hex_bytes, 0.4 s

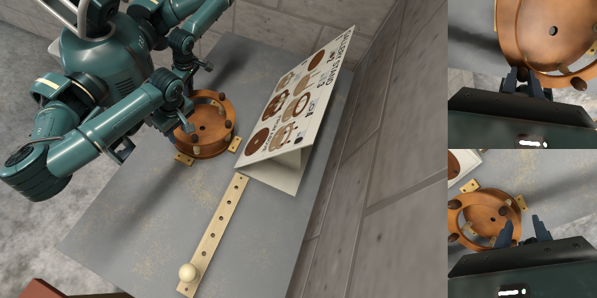R -122 622 401, -1 100 0, -65 0 -76, 40. L -116 685 637, -1 100 0, -44 0 -90, 23. Base. Camera 820, 2 87 49, 100 -2 0

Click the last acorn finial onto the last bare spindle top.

800800800800800800A1D8068028BD800800800FFE800800800
